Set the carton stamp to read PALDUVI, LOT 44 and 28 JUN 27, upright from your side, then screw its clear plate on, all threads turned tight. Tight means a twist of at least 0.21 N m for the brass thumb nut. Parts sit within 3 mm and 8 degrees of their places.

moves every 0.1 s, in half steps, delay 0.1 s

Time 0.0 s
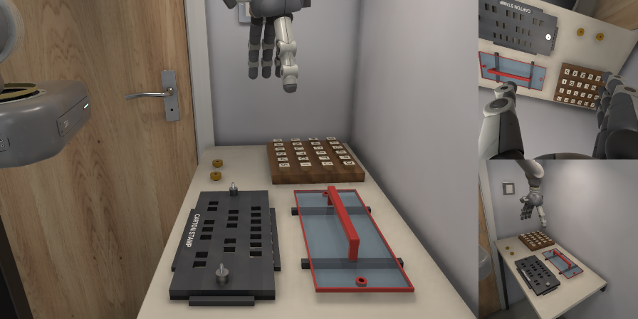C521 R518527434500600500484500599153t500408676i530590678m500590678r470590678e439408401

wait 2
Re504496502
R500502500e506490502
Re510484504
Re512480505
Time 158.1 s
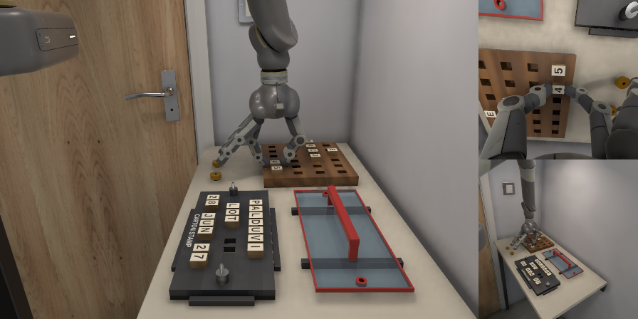C521 R519578451501600500400501502021t500477676i530625657m500521678r470625657e488423413

Rt500514494i500493506m500478491r500493506
Rt500515494i500492506m500478491r500492506
Ri500492506r500492506
R500498500t500514495i500492506r500492506
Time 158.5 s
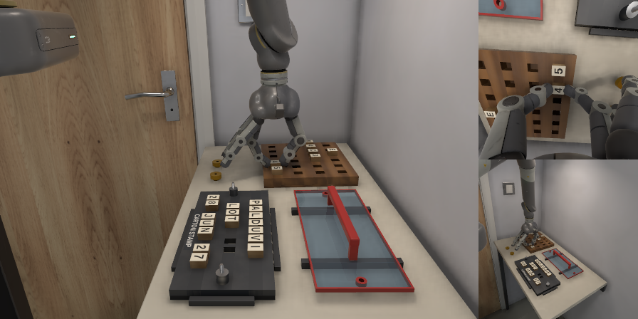C521 R519578451501600500400501502018t500478675i530614665m500520677r470615665e488423413

R500492500i500492505r500492505
R500484500i500492505r500492505
R500474498i500492505r500493505
R498464496i500492505r500492505
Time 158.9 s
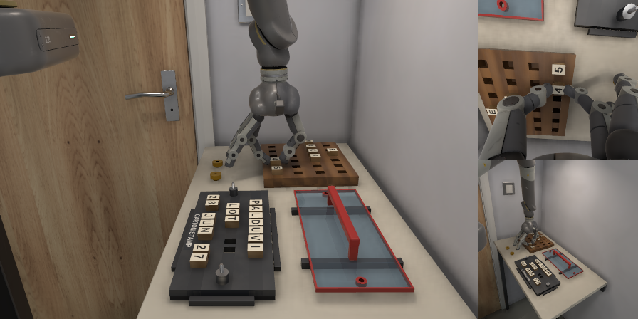C521 R519576451501600500400501502018t500478675i530606671m500520677r470607671e487422413

R493460482r500495503
R488460463i500497501r500501499
R477466433i500499500r500501499
R470472407500502502500e478454449
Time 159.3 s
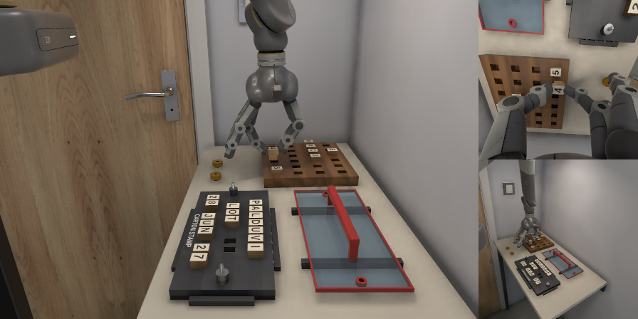C521 R517567445501600500400501502018t500478675i530599675m500520677r470603673e484414408

R463482388i500497501r500497501
R460490378
R458496374i500496501r500496502
R458500376i500498501r500496502
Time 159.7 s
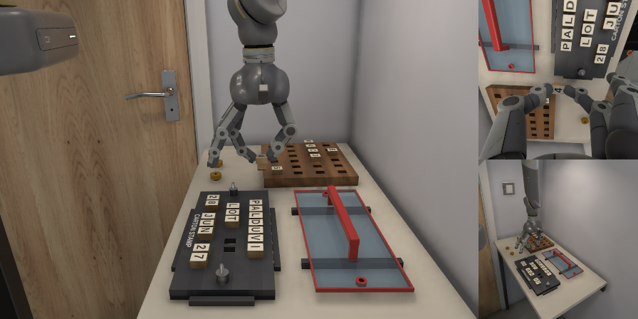C521 R508564420501600500400501503018t500478675i530596676m500520677r470600674e479405395

R458504376500502502500
R460508378
R461514384
R467522398r500498501
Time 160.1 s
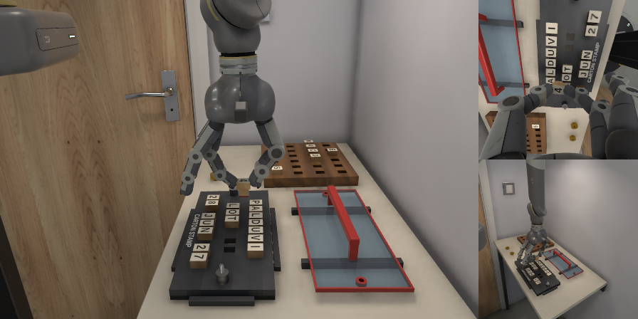C521 R499565392500600501400500503018t500478675i530595676m500520677r470597676e476401380

R475528425
R484530451
R493530478
R498526494
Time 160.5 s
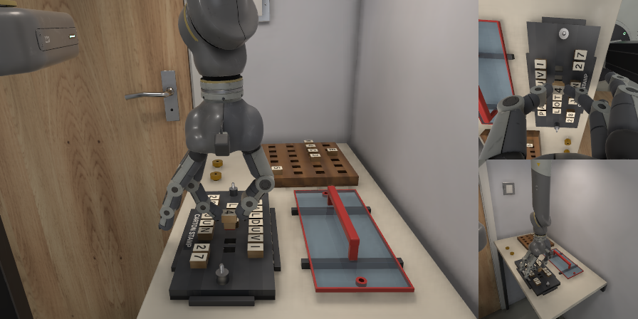C521 R494571377500600501400500504018t500478675i530595676m500520677r470595676e478404372

R502514500
R500504500
hold
hold
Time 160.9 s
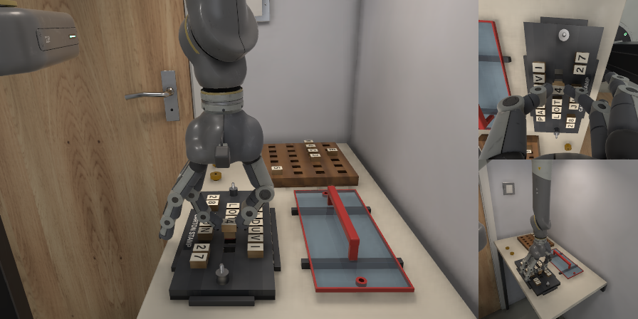C521 R494574377500600500400500503018t500478675i530595676m500520677r470595676e481407375

R500502500
R500506498
R500508498
R500508500
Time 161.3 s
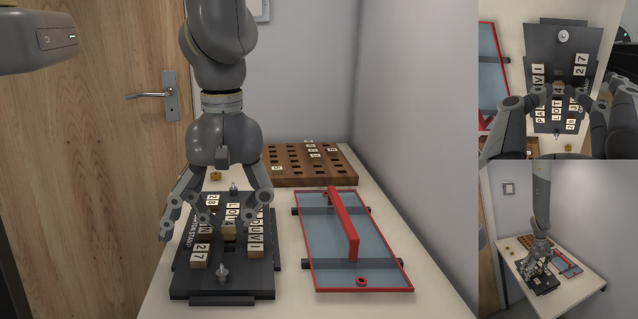C521 R494575377500600500400500504018t500478675i530595676m500520677r470595676e481408375

R500508500
R498508500
hold
hold
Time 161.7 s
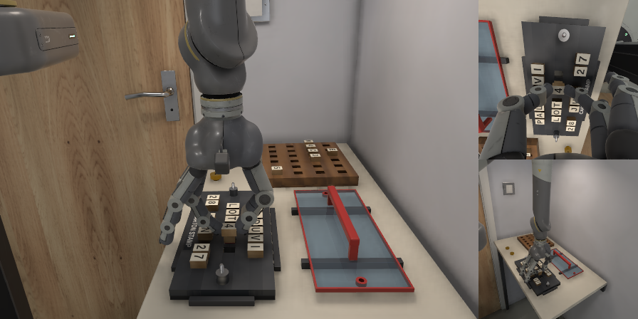C521 R494576377500600500400500503018t500478675i530595676m500520677r470595676e482409376

R500500498
R500496500
R500492500
R498490500
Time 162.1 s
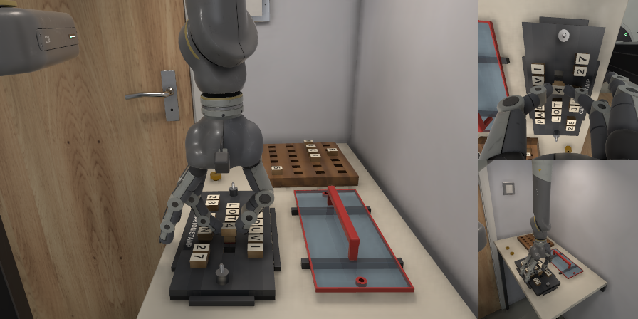C521 R494576377500600500400500504018t500478675i530595676m500520677r470595676e482408376

hold
hold
R502500500
hold
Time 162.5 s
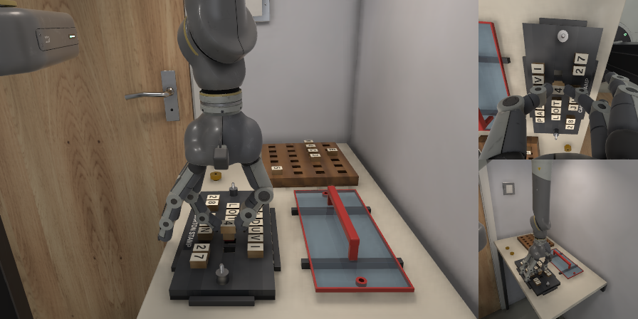C521 R494575377500600500400500504018t500478675i530595676m500520677r470595676e481407376

hold
R500500502
R502502504
R502506502
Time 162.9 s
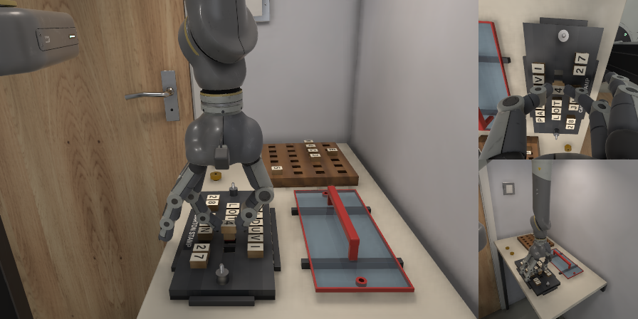C521 R494575377500600500400500504018t500478675i530595676m500520677r470595676e481408376

R500508500
R500508500
R500508500
hold
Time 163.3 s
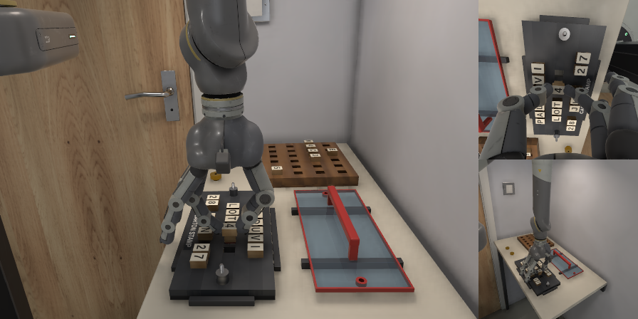C521 R494576377500600500400500503018t500478675i530595676m500520677r470595676e482409377

hold
hold
R500502500
Rt500511496m500483494
R500502500t500504499m500494498
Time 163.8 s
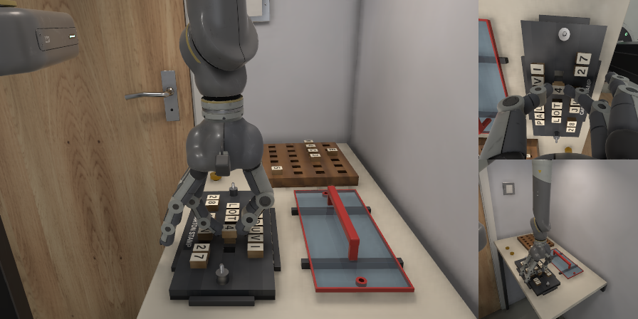C521 R494577377500600500400500504018t500478675i530595676m500520677r470595676e483410377

R500502500t500499500m500501500
Rt500498500m500502500
Rt500497500m500502500
hold
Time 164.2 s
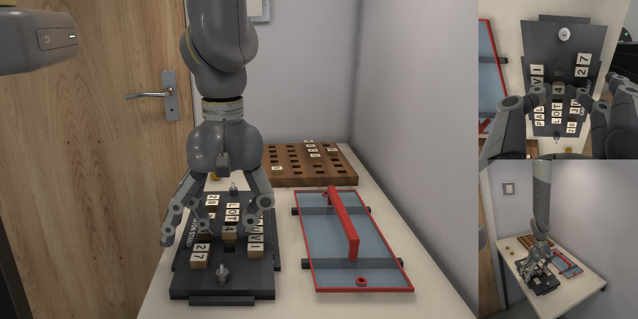C521 R494577377500600500400500504023t500477675i530595676m500522678r470595676e483410377

hold
hold
hold
Rt500498500
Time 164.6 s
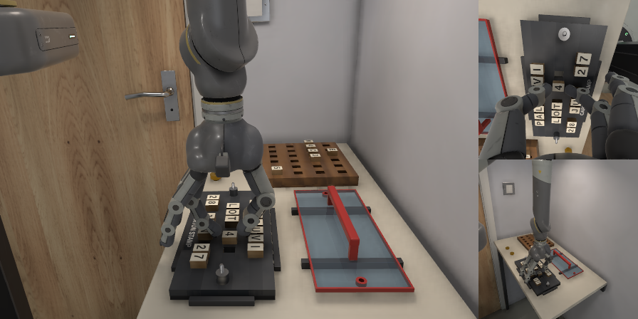C521 R494577377500600500400500504024t500476675i530595676m500523678r470595676e483410378

hold
R500492500
R502482502t500494500i500502499m500503499r500502499
R507472514t500494501i500515492m500505500r500515491
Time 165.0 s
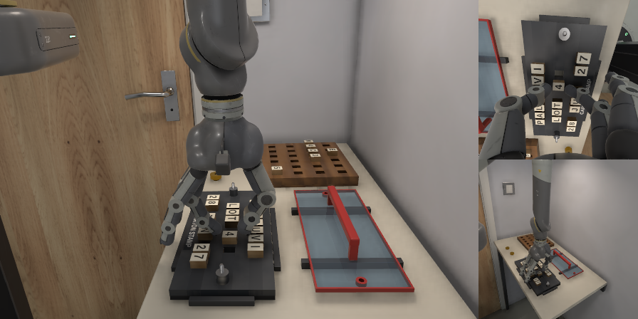C521 R494576377500600500400500504025t500475675i530595676m500523678r470595676e483409377

R515468533i500519489m500505500r500521488
R529468559i500519488m500504501r500520487
R540472582i500516489r500515489e491488526
R550478596i500512491r500506495
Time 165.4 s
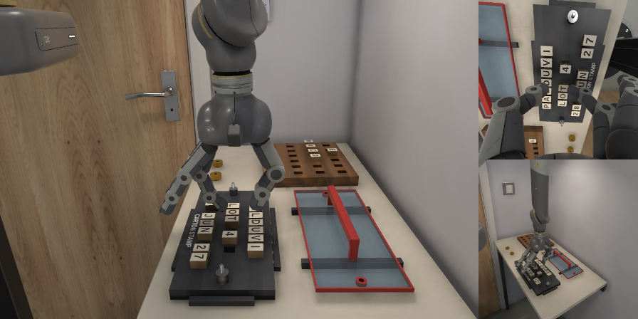C521 R499569387500600500400500504036t500470676i530614665m500528678r470616664e479404376

R551484606r500508493
R553492609i500503497r500509492
R555498609t500503500m500496500r500506494
R555500609t500504499i500501499m500494498r500504496
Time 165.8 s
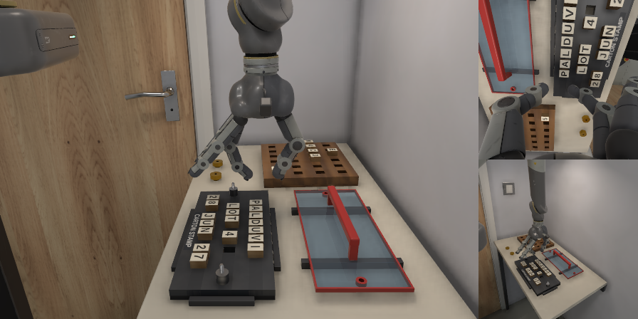C521 R511566411500600500400500504036t500469676i530622659m500529678r470621660e480405386

R555500609t500503500i500503497m500497500r500503497
R555500607t500505499i500502498m500493498r500503497
R555500609500498498500t500499500i500504497m500501501r500505496
R553500609t500505499i500502498m500493498r500503497
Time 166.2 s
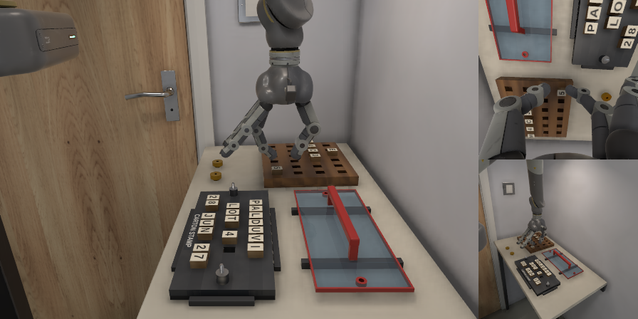C521 R523566435499600500400500503026t500473675i530621661m500523677r470620661e485413396

R553500609t500499500i500504496m500503501r500505496e515544559
R555500607i500502498r500505496e515548559
R555502607t500498501e513554559
R551508600r500503497e511560557
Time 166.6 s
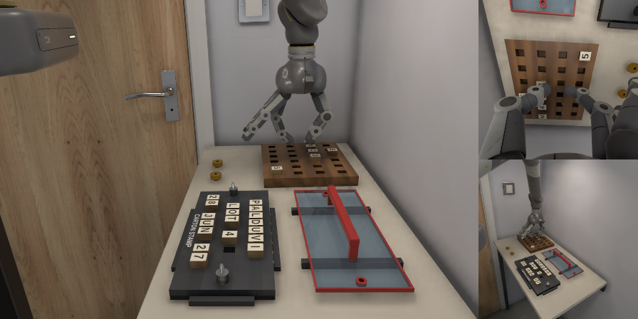C521 R535566459500600499400500503027t500474675i530624657m500524678r470623658e489423409

R544516588502498498500e510562552
R533520564
R520524539
R511520519
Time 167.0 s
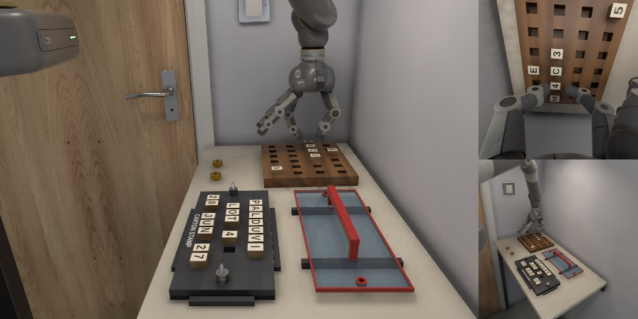C521 R544570476499600500400499502029t500472676i530624657m500525678r470625657e492437421

R504514504
R500508498
R498504498500500500500
hold
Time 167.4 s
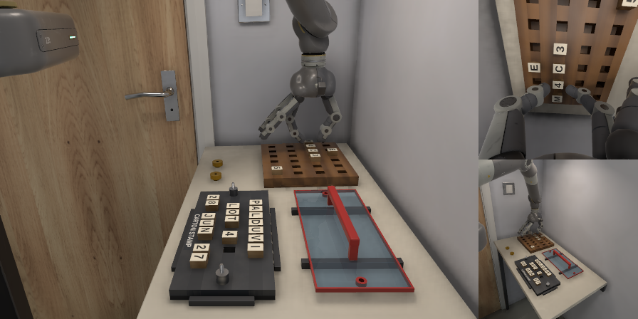C521 R545573478500600500400500502029t500472676i530624657m500525678r470625657e492441423

hold
R500508500
R502518502500500498500
R502522502
R500518500
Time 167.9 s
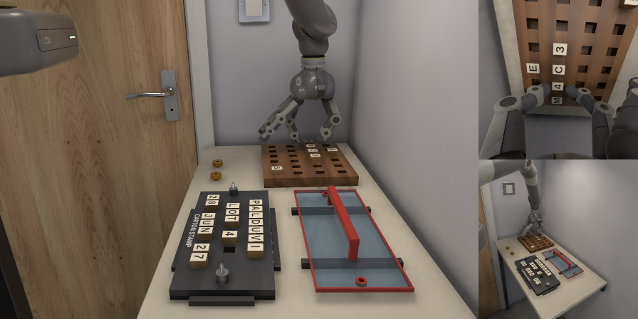C521 R545575478500600500400500502029t500472676i530624657m500525678r470625657e492442423

R500514498
R500508500t500505500m500496500
R500504500
Rt500505500m500496500
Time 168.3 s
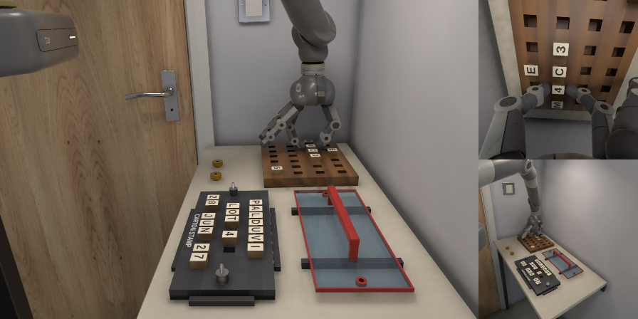C521 R545578478501600500400501502028t500473676i530624657m500524678r470625657e493445424

Rt500505500m500495500
Rt500506500m500501500
Rt500505498i500498502m500492497r500498502
Rt500510496i500493506m500483494r500493506
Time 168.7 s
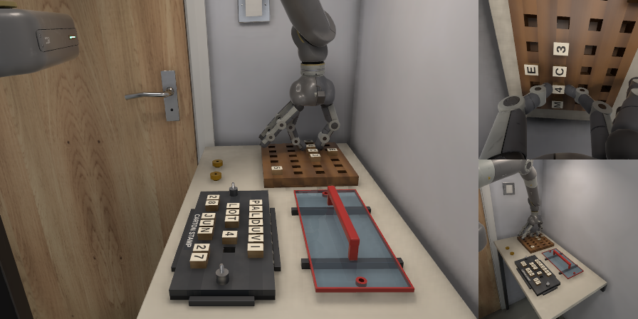C521 R545578478501600500400501502021t500478676i530624657m500522678r470625657e493444424

Rt500514494m500475490
Ri500492506r500492506
Rt500515494i500492506r500492506
R500500500i500492506r500492506
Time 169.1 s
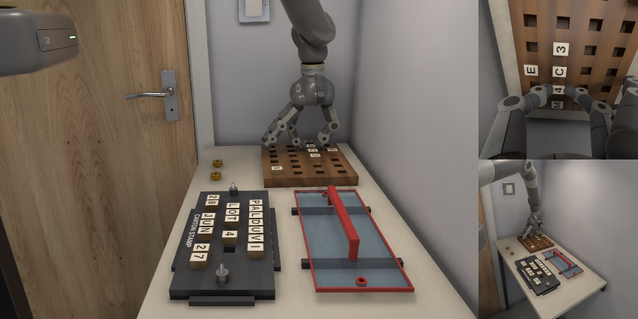C521 R545578478501600500400501502018t500479676i530616664m500520678r470617663e493444424

R500494500i500492505r500492505
R500484500i500492505r500492505
R500472500i500492505r500492505
R498464498i500492505r500492505
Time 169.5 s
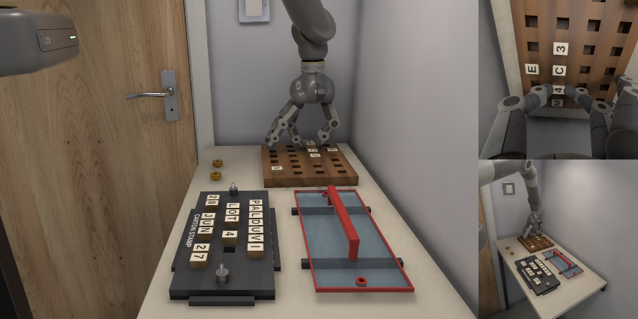C521 R545576478501600500400501502018t500479675i530607670m500520678r470607670e493443424

R491460484i500492504r500492505
R484458463
R471464437
R460472414i500496502
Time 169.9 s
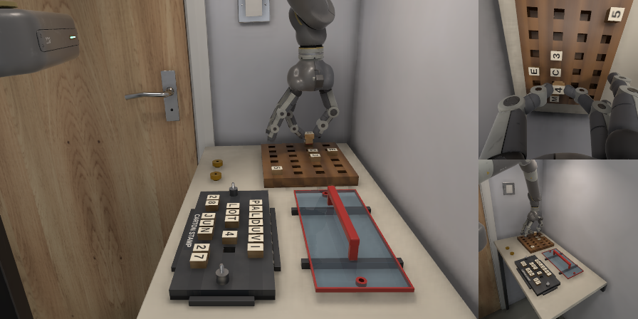C521 R541566470501600500400501502018t500479675i530598675m500520678r470599675e490430417

R451482398500502502500
R447490387
R445496383
R445498383
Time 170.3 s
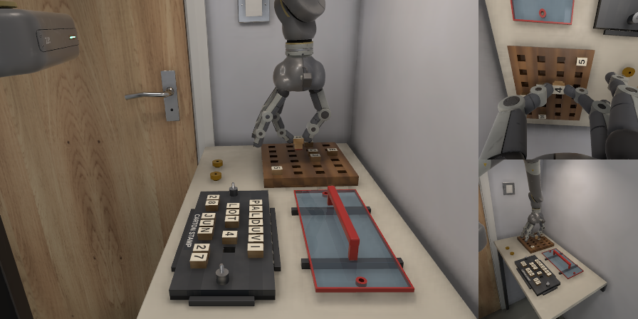C521 R531564449501600500400501503018t500479675i530595677m500520678r470598675e488419407

R445500385
R445500385
R445500385
R447500385
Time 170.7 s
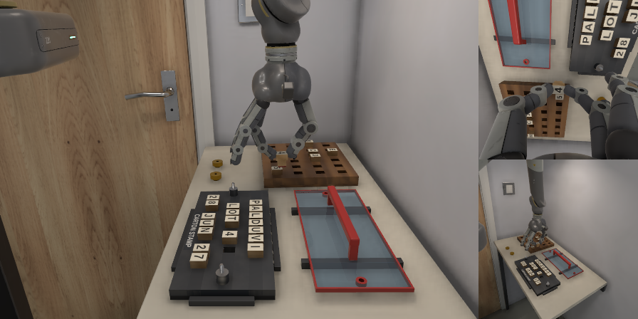C521 R518564423501600500400501503018t500479675i530595677m500520678r470598675e483409393

R445500383
R445500385
R445504385500502502500
R447508387
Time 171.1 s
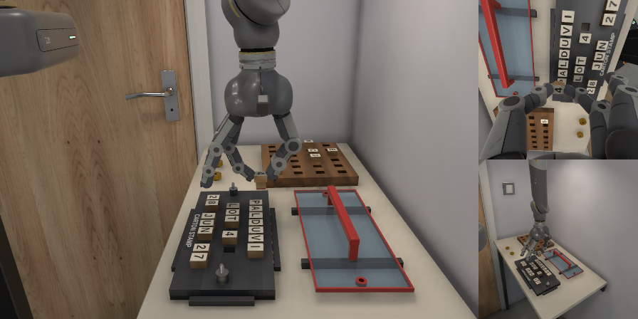C521 R506564398501600500400501503018t500479675i530594677m500520678r470598675e477403380

R451514394
R456522406
R467528430
R478530455
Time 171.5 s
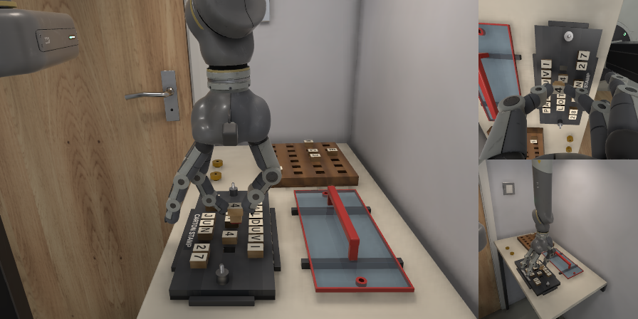C521 R496568375500600501400500504018t500479675i530594677m500520678r470598675e474402368

R489530479
R498526496
R502514500
R500504500
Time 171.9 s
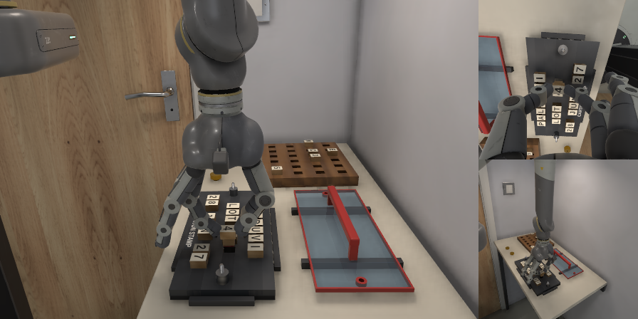C521 R494574371500600501400500503018t500479675i530594677m500520678r470598675e479407368

hold
hold
R500502500
R500506500
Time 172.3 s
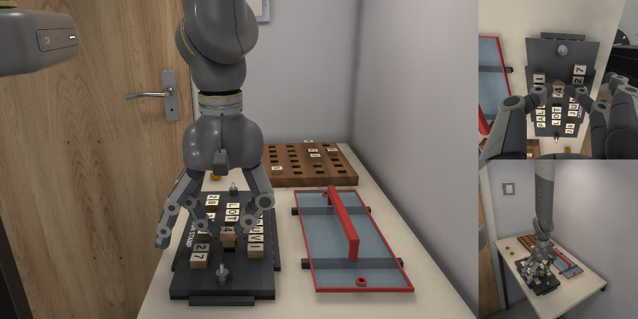C521 R494574371500600500400500504018t500479675i530594677m500520678r470598675e479407369

R500508500
R500508500
R500510498
R500508498
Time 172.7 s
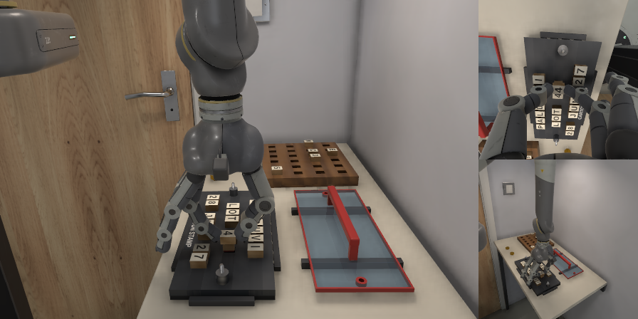C521 R494576371500600500400500504018t500479675i530594677m500520678r470598675e481408370

R500504500
hold
hold
R500502500
R500504500t500511496m500482493
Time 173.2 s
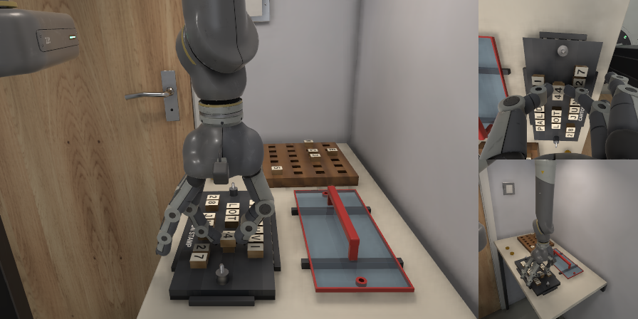C521 R494577371500600500400500504018t500479675i530594677m500520678r470598675e482410370

Rt500504499m500494498
Rt500499500m500501500
Rt500498500m500502500
Rt500497500m500503500
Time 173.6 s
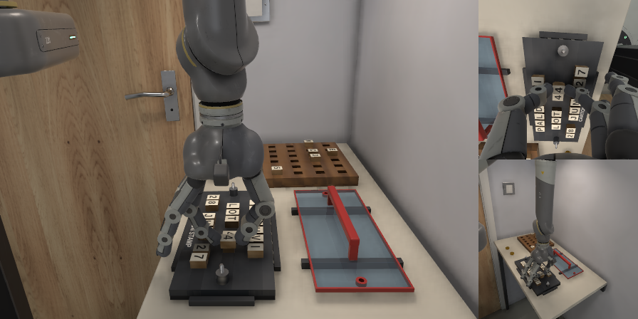C521 R494577371500600500400500504020t500478676i530594677m500521678r470598675e482410371

Rt500497500
hold
R500502500
Rt500498500
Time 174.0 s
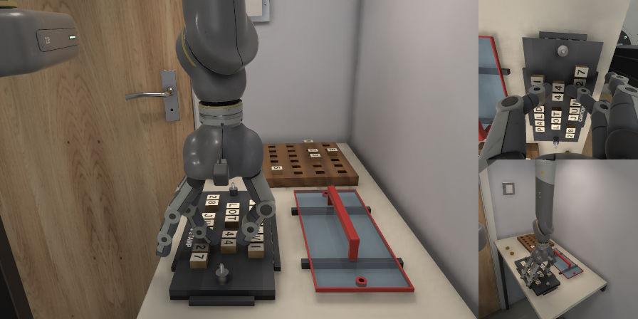C521 R494577371500600500400500504025t500476675i530594677m500524678r470598675e482410371

Rt500497500m500499500
R500498500
R500488500
R504476500t500493501i500506497m500504500r500505497
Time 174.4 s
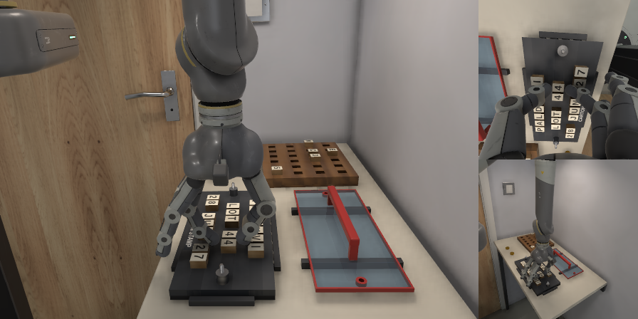C521 R493577371500600500400500504025t500475675i530594677m500523678r470598675e482410371

R518466505i500517491m500505500r500515491
R538460510t500496500i500517491m500505500r500520487e471476469
R569462519t500498500i500516490r500518487e481488469
R595470528i500512491r500512491e495506468
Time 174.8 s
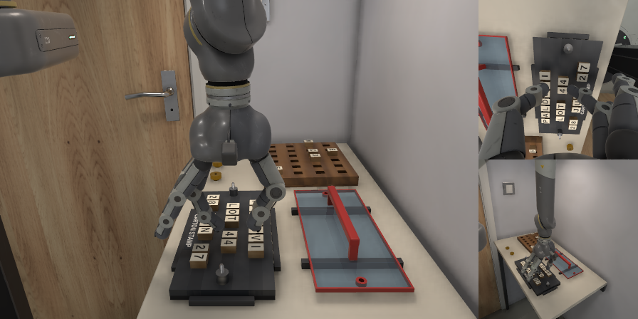C521 R498570372500600500400500504035t500470676i530608670m500527678r470611668e476405366

R615480531i500510492r500508494
R623490534500502500500t500503500i500510492m500497500r500505496
R617500533t500504499i500505496m500494499r500501499
R605506531t500503500i500504497m500497500r500501499
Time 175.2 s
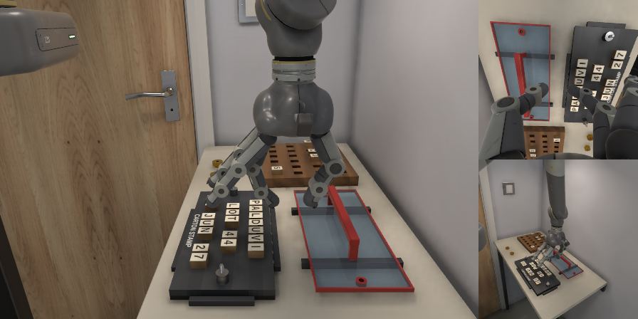C521 R522565379499600500400499504036t500469676i530621660m500528678r470624658e479409361

R577510522t500505499i500499500m500493498r500499500
R549512514t500500501i500500499m500501501r500501499
R524510505i500503497
R506506502i500505496
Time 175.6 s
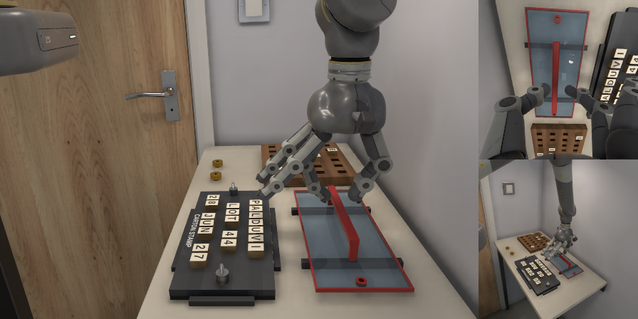C521 R540567384499600500400499505026t500473675i530620661m500522677r470623658e486418362

hold
hold
R500500498
hold
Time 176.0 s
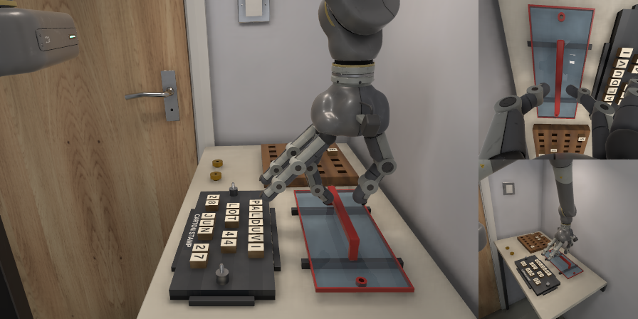C521 R541568384500600500400500504030t500472676i530624657m500525678r470625657e487419363

hold
hold
R500512502
R500524502
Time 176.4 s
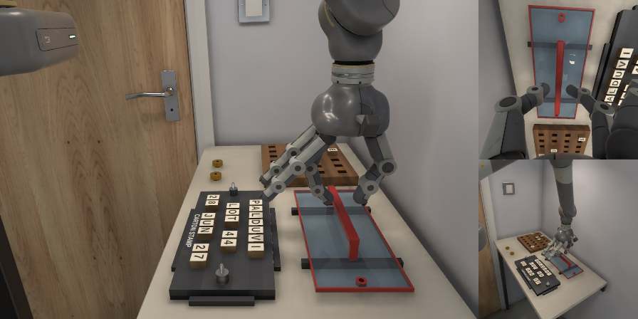C521 R541569384500600500400500504030t500472676i530625657m500525678r470625657e487420363

R500526502500498500500
R498522500
R498518500
R500512500
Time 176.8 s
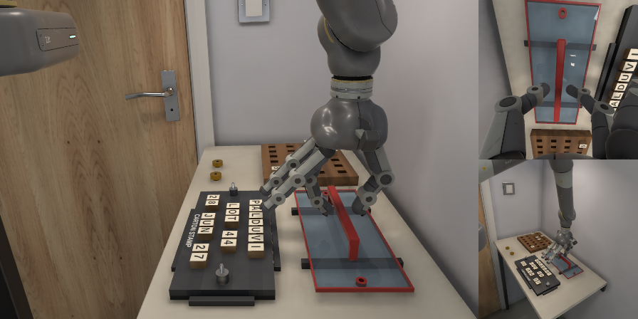C521 R541574384500600500400500504030t500472676i530625657m500525678r470625657e489423363

R500506500
hold
hold
Rt500505500m500495500
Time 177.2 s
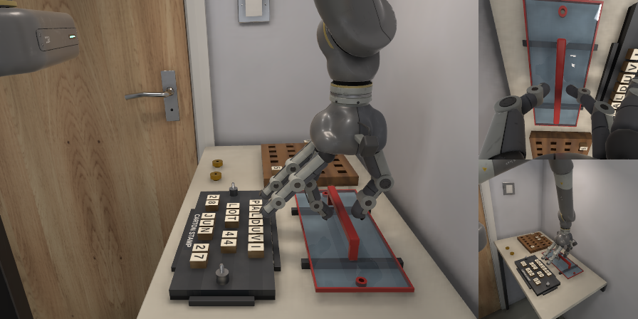C521 R541575384500600500400500504030t500472676i530625657m500525678r470625657e489424363

Rt500506500
Rt500506500m500494500
R500500500t500506500m500494500
Rt500506500m500494500
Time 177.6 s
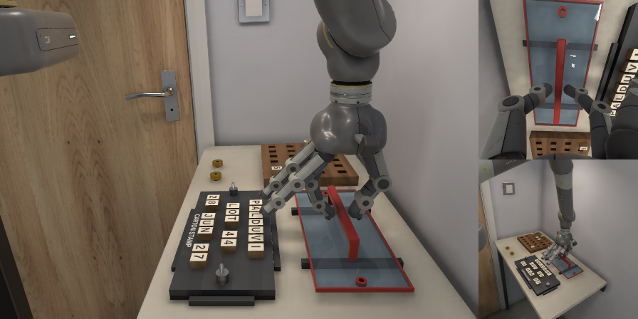C521 R541575384500600500400500503020t500477676i530625657m500520678r470625657e489424363

Rt500506500m500494500
Rt500506500m500494500
Rt500503499m500499499
Rt500508496i500498502m500486494r500497502
Rt500516492i500494505m500474487r500493506
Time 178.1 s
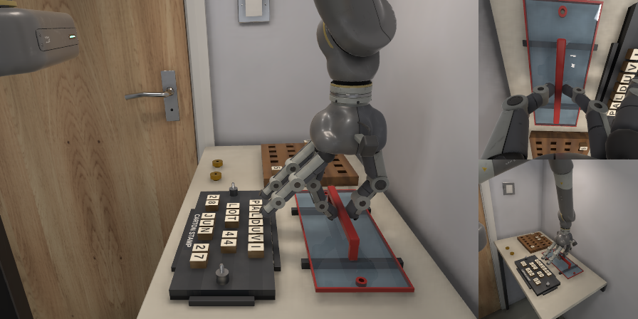C521 R541575384500600500400500503011t500482677i530625657m500516679r470625657e489424363

Rt500522489i500492506m500465481r500493506
Ri500492506r500492506
Ri500492506r500492506
R500490500i500492505r500492506
